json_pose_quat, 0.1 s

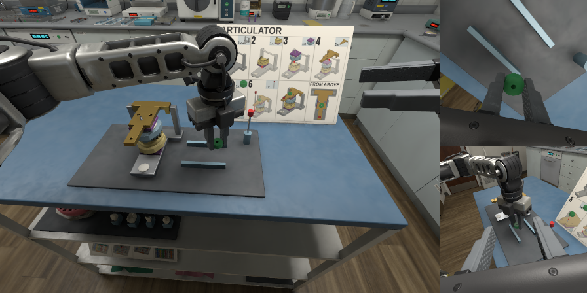R 377 -171 293, 32 91 -25, 95 -30 9, 52. L 449 48 99, 0 0 -100, 57 -82 1, 25. Base. Camera 121 8 416, 70 7 -71, 10 -100 0
{"right": {"position": [0.377, -0.171, 0.293], "rotation": [0.331, -0.622, -0.489, -0.514], "gripper": 0.052}, "left": {"position": [0.449, 0.048, 0.099], "rotation": [0.002, 0.954, 0.299, 0.002], "gripper": 0.025}, "base": [0.000, 0.000, 0.000]}

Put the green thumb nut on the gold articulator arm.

{"right": {"position": [0.405, -0.149, 0.272], "rotation": [0.288, -0.675, -0.456, -0.503], "gripper": 0.038}, "left": {"position": [0.455, 0.092, 0.125], "rotation": [0.002, 0.931, 0.365, 0.002], "gripper": 0.000}}
